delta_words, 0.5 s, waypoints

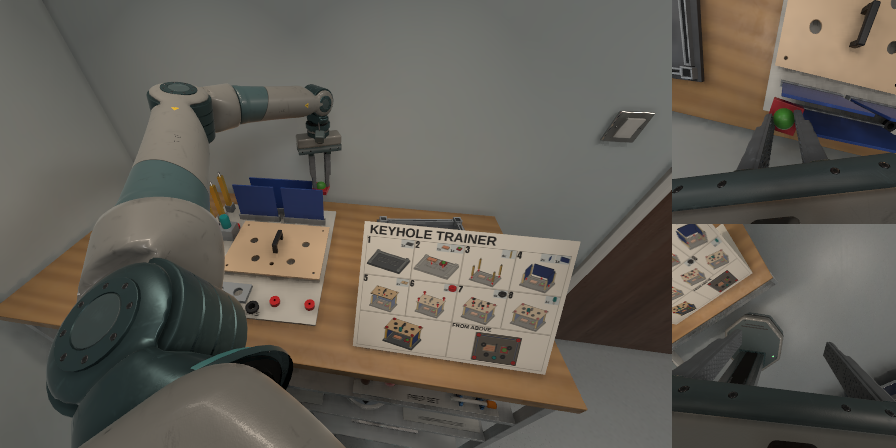R 462 213 21, 0 100 0, 68 0 -74, 128. L -52 472 747, 0 100 0, -97 0 -26, 32. Base. Head 47 41. Camera 628, 0 66 75, 100 0 0

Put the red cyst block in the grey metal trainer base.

R right 0 tipaway 0 L right 79 up 36 near 26 ccw 2 close 32 B500500500
